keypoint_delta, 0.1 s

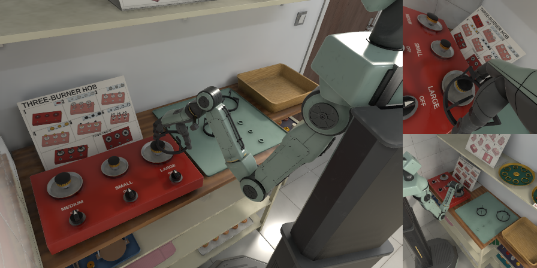R -49 756 824, 0 100 1, -94 0 35, 115, tips 19 -16 146, 27 127 148, 5 128 149, -16 122 145. Base. Camera 909, 6 65 76, 100 -9 0

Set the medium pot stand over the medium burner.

R452499475496501516500499483t499519504i499489503m500494500r500499500
